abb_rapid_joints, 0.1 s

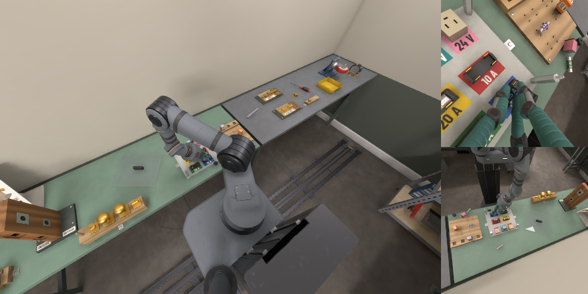R joints 27 -57 69 113 -73 39 -96, 468 -86 33, 0 -56 -83, -1 -83 56, 17. Torso joints 870. Base. Camera -1 129 884, 47 -32 -82, -56 -83 0
MoveAbsJ [27.1,-56.8,68.6,113.4,-73.3,38.7,-95.7], vmax, fine, tool0;
g_MoveTo 16.7;
Set_torso [869.9];
Set_base [0.0,0.0,0.0];

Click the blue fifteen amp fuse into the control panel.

MoveAbsJ [27.1,-56.9,68.6,113.5,-73.3,38.6,-95.6], vmax, fine, tool0;
g_MoveTo 0.1;
Set_base [0.0,0.2,0.0];
